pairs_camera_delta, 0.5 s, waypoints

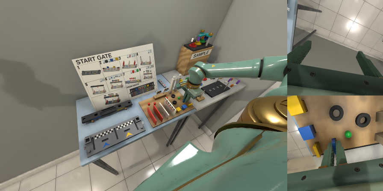R 260 27 651, 0 67 74, -43 -67 60, 7. L -498 161 232, 0 67 74, -81 43 -39, 110. Base. Camera 529, 0 -67 -74

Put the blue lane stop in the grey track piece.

R: position x=-32 y=-37 z=-66 grip=-6 | L: position x=+0 y=+0 z=+0
